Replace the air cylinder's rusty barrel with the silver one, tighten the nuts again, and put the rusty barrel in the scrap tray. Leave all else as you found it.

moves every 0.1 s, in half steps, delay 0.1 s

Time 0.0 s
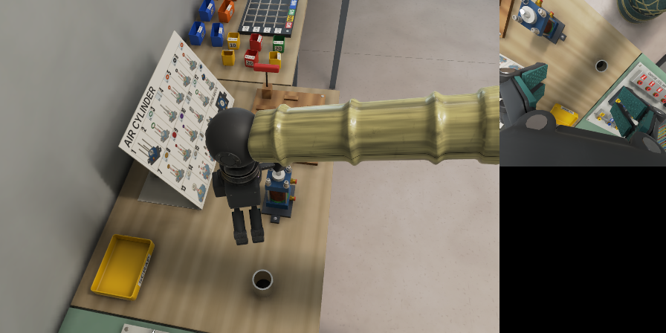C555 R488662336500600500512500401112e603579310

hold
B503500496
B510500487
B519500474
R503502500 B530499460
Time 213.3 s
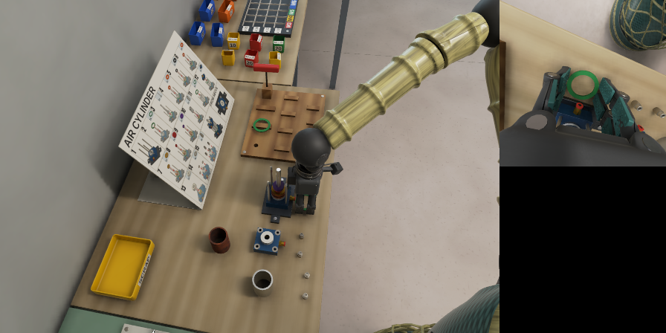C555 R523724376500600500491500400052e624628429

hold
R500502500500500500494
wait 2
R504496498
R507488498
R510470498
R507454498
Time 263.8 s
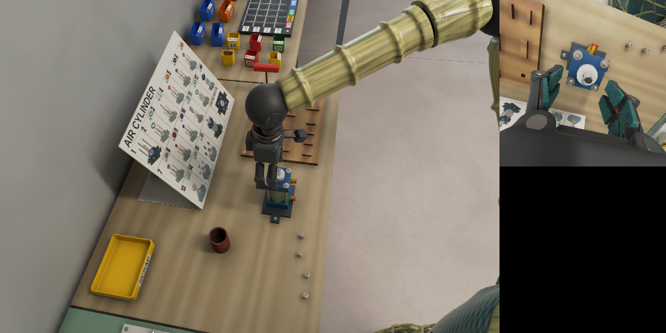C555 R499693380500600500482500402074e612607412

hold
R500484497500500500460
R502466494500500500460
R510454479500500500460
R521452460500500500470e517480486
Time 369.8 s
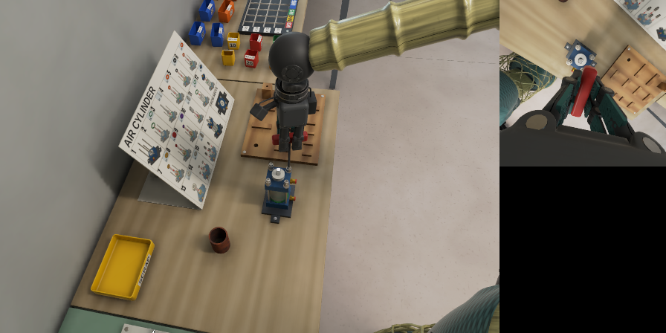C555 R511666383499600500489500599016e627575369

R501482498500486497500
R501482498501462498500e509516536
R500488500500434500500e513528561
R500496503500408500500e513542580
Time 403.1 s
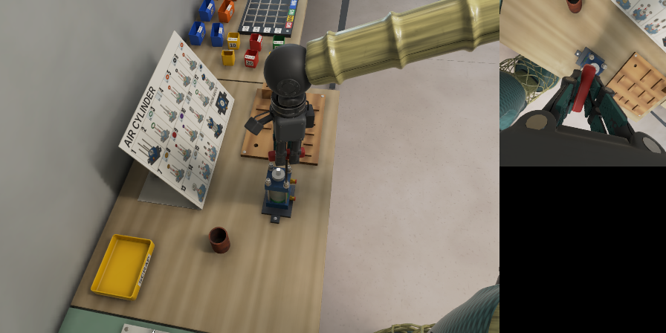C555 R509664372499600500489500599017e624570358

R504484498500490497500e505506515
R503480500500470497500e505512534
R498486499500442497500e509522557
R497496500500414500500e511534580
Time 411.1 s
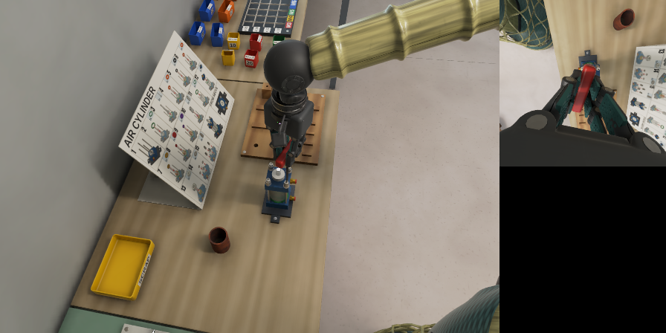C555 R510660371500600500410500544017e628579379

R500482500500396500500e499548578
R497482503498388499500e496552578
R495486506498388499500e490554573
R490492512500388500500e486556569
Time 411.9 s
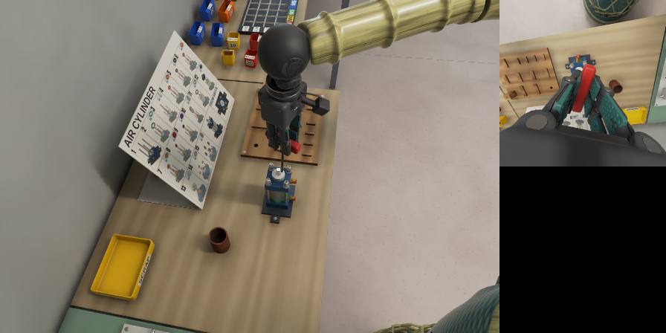C555 R506656376500600500459500409017e622602408

R481500526500394500500e474548543
R479502524500394500500e476546537
R483502523500394500500e477546533
R486500520500392500500e480544530
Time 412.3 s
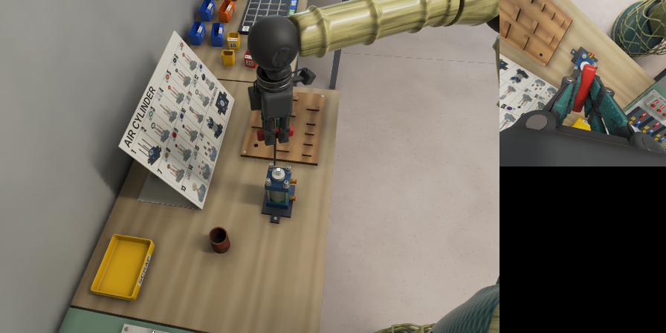C555 R502656381500600500536500407017e617612417

R489500517499392502500e481540528
R491502511499394502500e484538525
R495506506500394500500e485538524
R499506502502392501500e485538521
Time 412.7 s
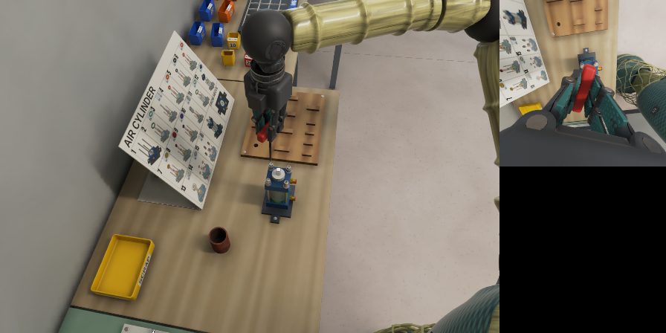C555 R500656385500600499592500460017e613621422

R498506499500392500500
R501506498500394500500e486534520
R498506499500394500500
R500506500500400500500e489534517
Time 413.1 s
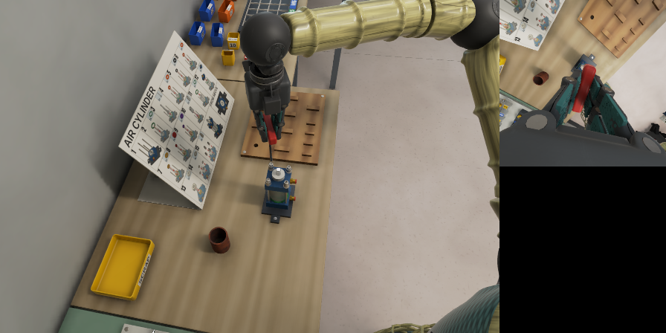C555 R500658385500600500592500538017e610628426

R500506497500418500500e495518509
R500508497500440500500e504494498
R500508497498464499500e505490497
R500510497500482500500
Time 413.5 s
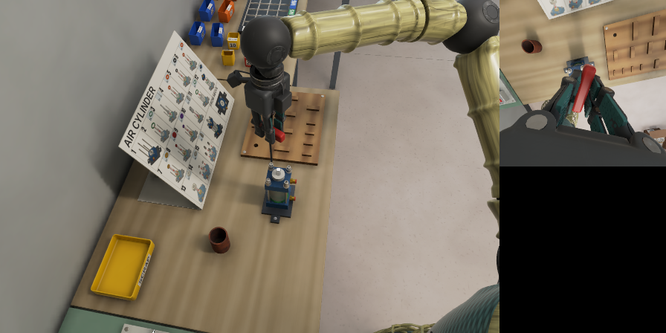C555 R500660385500600500559500581017e610629427

R499512502500492500500
R500510500
R501506498
R500506497
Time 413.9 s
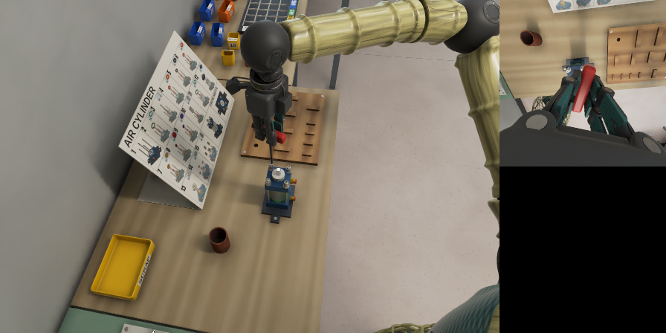C555 R500662385500600500554500584017e610630428

R500506500
R500508500
hold
hold
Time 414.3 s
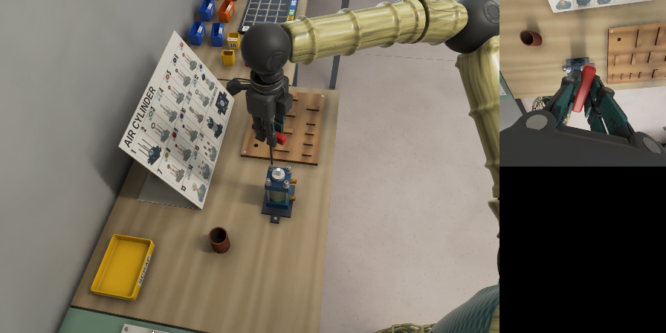C555 R500662385500600500554500584017e610630428

R497502500
R496498502
hold
R500500500
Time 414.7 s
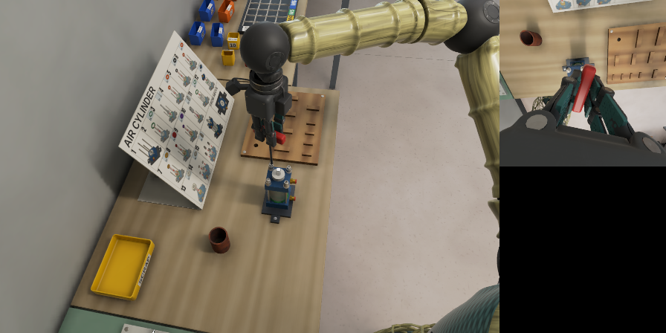C555 R500662385501600500554500584017e609630427

R498500499
R497500500
R498502499
R501502498
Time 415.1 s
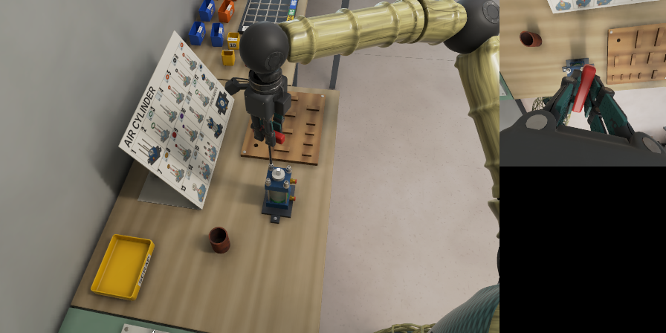C555 R499662385500600500554500584017e609630427

R503504497
R501504498
R501502498
hold
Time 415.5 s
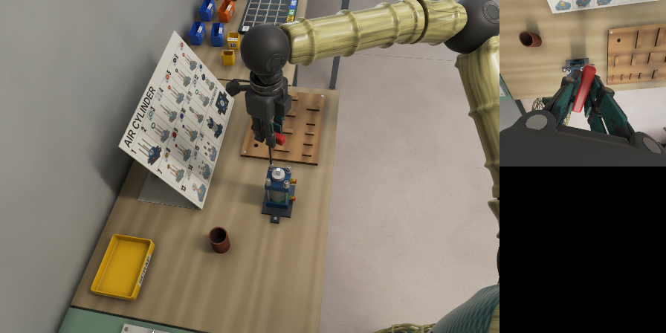C555 R500663385500600500554500584017e610630428

hold
R501500498498530499500
R503500500498562499500e509486492
R503500500501586498500
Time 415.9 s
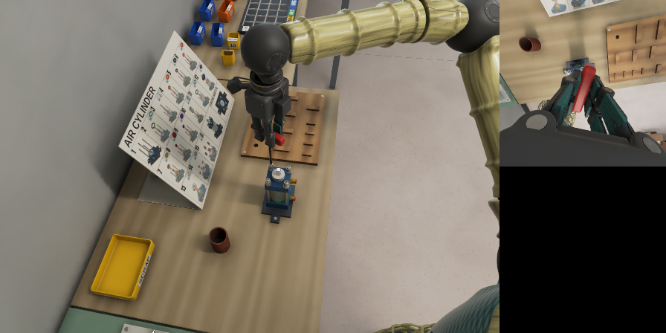C555 R500663385499600500571501570017e611629427

R504500498500600497500e512474486
R504500498500606497500
R504500498500608497500e513468482
R503500497500608497500
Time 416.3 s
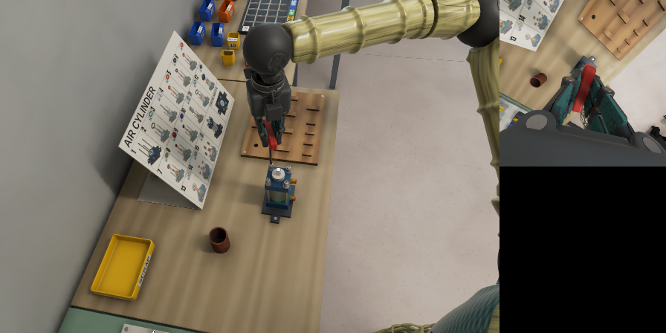C555 R500663386499600500600501501017e614622423

R503500497500608497500e511466478
R503500497498608499500
R503500497498610499500e511462475
R501500496498612499500
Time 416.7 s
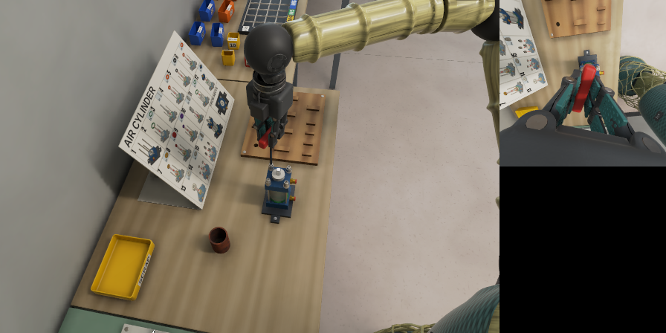C555 R501663385499600500570501428017e617614418

R500500494500612497500e507458467
R500500494500612497500
R500500497500612500500e508456462
R500500497500612500500
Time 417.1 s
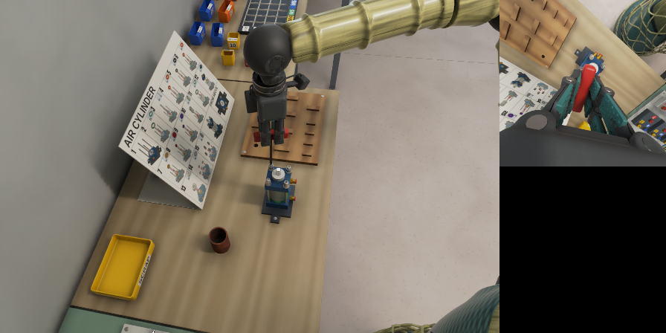C555 R501663385500600500493500400017e619605411

R498500499501612498500e505454454
R497500497501612498500
R498500499501612498500e501450443
R498500499501614498500
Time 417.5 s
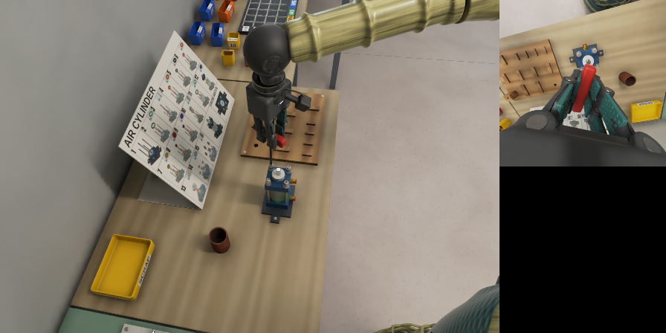C555 R501663384500600499422499438017e620594400

R498500499501612498500e496448434
R498500499503612497500
R498500499503612497500e490452423
R500500500503612497500
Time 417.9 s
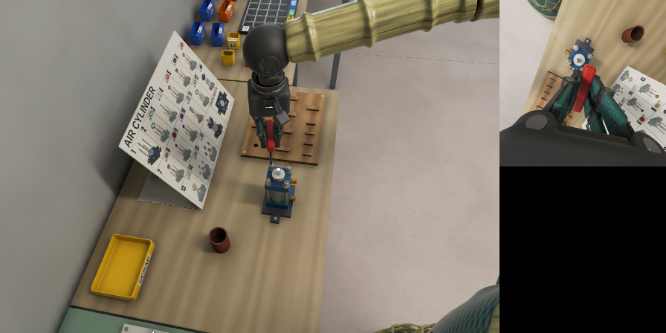C555 R500663384500600499401500517017e619584385

R500500500501612498500e485454413
R500500500501612498500
R500500500503612497500e473460403
R498500499502600494500
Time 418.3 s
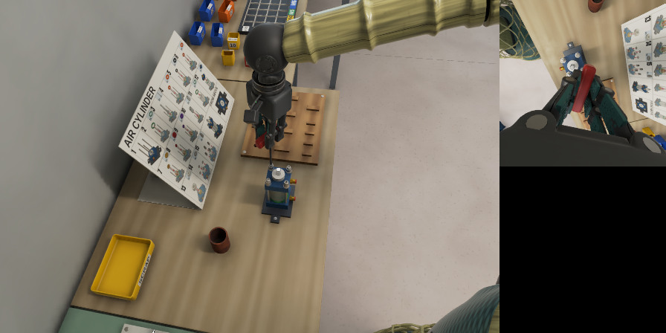C555 R500663385499600499447500585017e616575366

R500500500501586496500e469474416
R501500498503556497500
R503500497503524497500
R501500498
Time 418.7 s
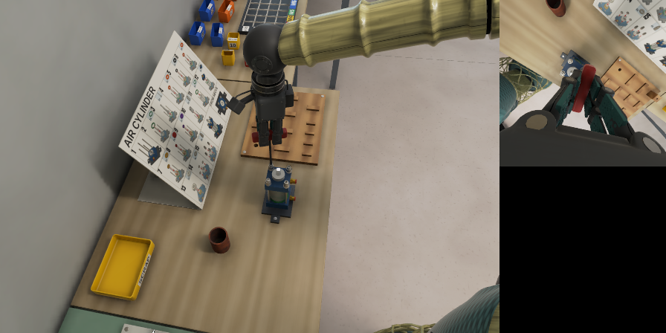C555 R500663385499600500488500599017e612571354

hold
hold
R503494500500496497500
R501484498500492497500e505502510
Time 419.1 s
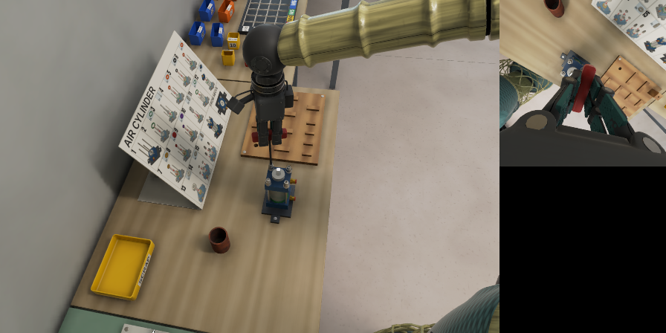C555 R500663385499600500488500599017e612571354

R501480498500470497500e512508529
R501486498501442498500e518514552
R500494500500414500500e524524576
R499498502499394502500
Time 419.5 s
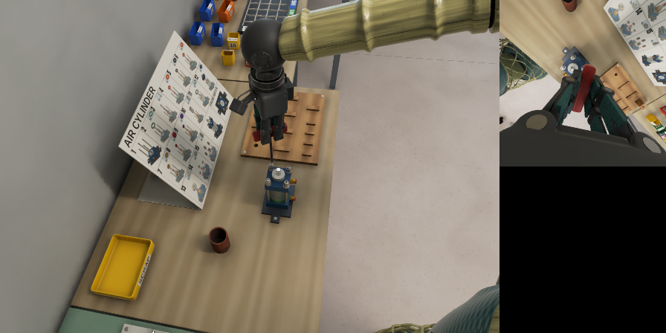C555 R500660385500600500450500587017e615574364

R499500502499384502500e523542599
R498500499500382500500e518548599
R498500499500382500500
R498500499498382499500e508550586
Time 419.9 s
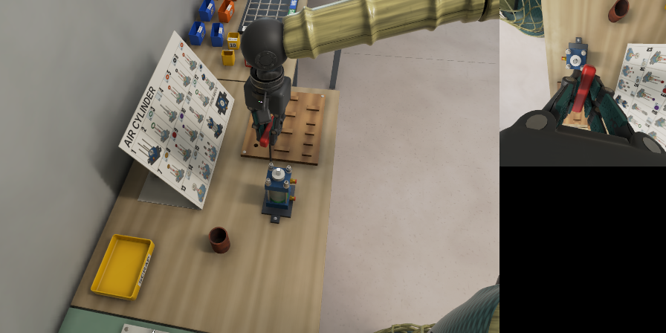C555 R500660385500600501402500518017e619583384

R500500497498382499500
R500500500499382502500e502554575
R500500500499382502500
R500500500500384500500e496554563
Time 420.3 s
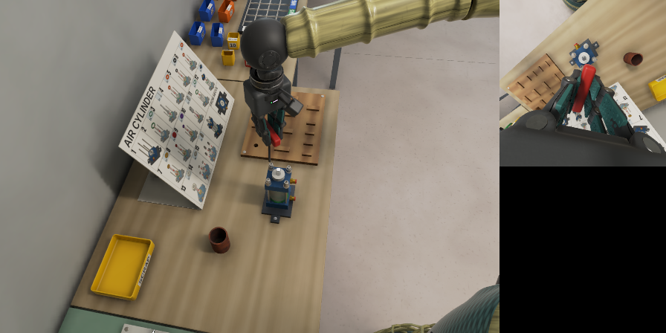C555 R500660385500600500424500435017e619594400

R498500499500386500500
R498500499498386499500e491550550
R500500497498386499500
R498500499500388500500e491548542
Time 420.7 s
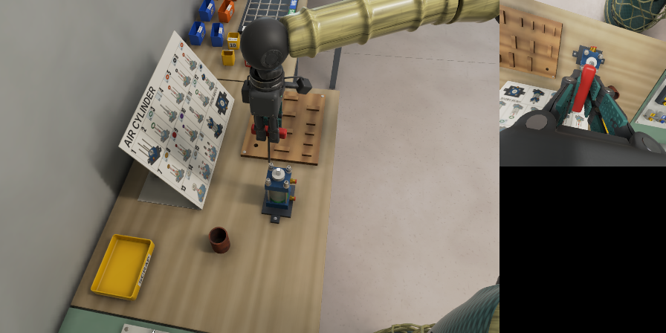C555 R500660385500600500499500400017e617605410

R498500499500388500500
R500500500500388500500e489544535
R500500497499388502500
R500500497497390500500e488540529
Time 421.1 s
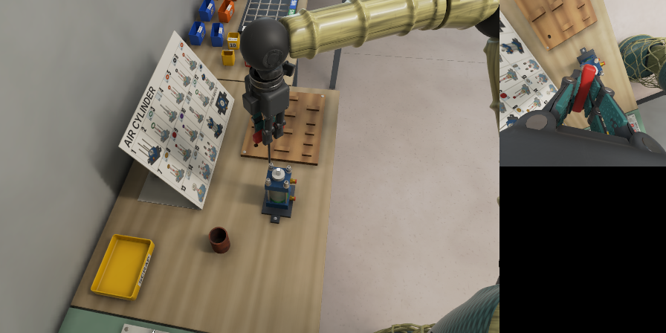C555 R500660385500600500573500432017e615614418

R500500500500392500500
R498500499500394500500e488538524
R500500497500392500500
R498500499500392500500e486536520
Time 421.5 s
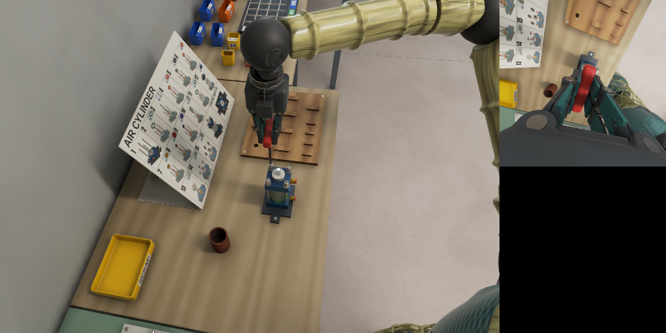C555 R500660384500600500600500506017e612622423

R500500500500392500500
R500500500498392499500e486534520
R498500499498394499500
R498500499500394500500e487532515
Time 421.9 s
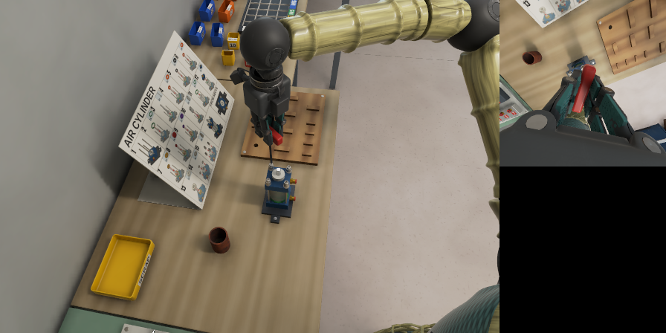C555 R500660385501600500566500576017e609629427

R500500497499392502500
R500500497499400502500
R498498499500416500500e488524511
R498500499500440500500
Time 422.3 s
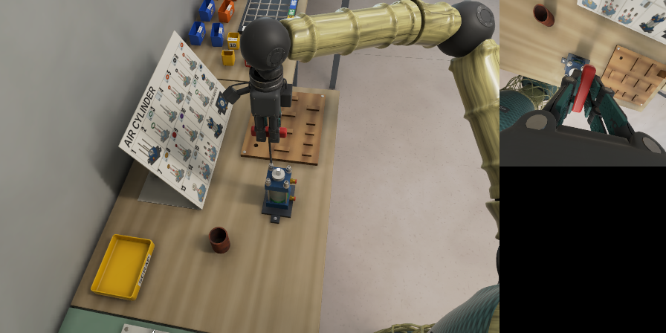C555 R500660384500600500499500600017e607635429

R500504500500464500500
R501506498500482500500
R501506498
R500508497
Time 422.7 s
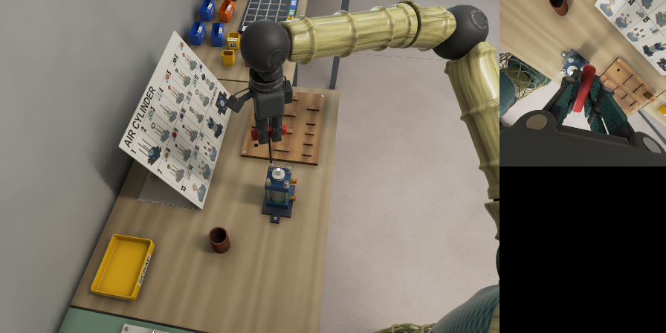C555 R500661384500600500481500598017e606637430

R498508499
R500508500
R501508498
R501506498
